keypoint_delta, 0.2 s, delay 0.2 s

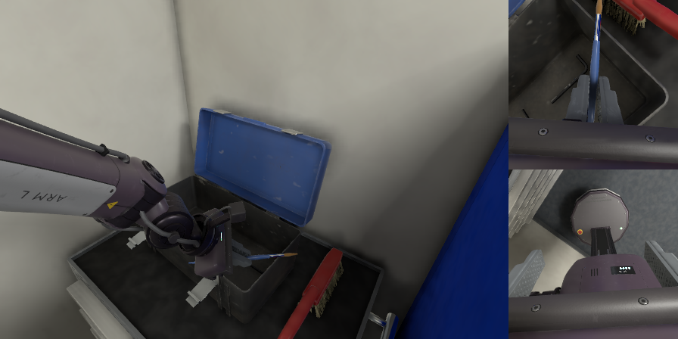R -138 101 -112, 0 100 0, 15 0 -99, 110. L -19 426 363, 54 78 32, 10 32 -94, 9. Camera 556, 0 51 86, 100 0 0

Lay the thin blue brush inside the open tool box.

R500500500500500500500500500 L500484502499499502500502494
